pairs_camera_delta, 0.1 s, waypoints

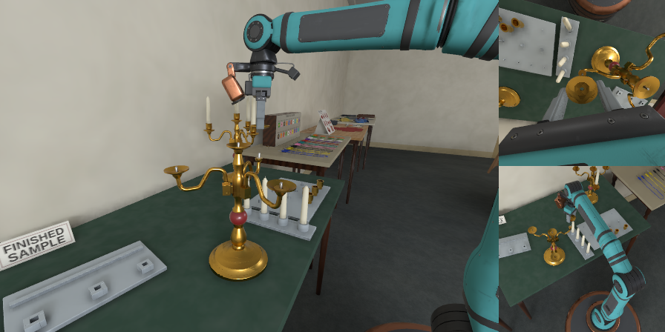R 31 -119 642, -3 97 24, -6 24 -97, 54. Base. Camera 411, 1 -96 -28

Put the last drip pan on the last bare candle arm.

position x=-1 y=+46 z=+10 grip=-10 | base forward=+0 left=+0 turn_left=+0.0
